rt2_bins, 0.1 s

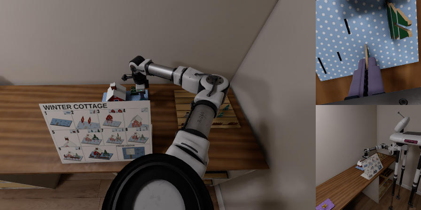R 778 94 55, 0 1 -100, 99 10 0, 3. Base. Head 0 53. Camera 244 0 662, 61 0 -80, 0 -100 0

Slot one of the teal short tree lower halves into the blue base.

0 128 127 129 128 128 128 214 128 128 128 128 128
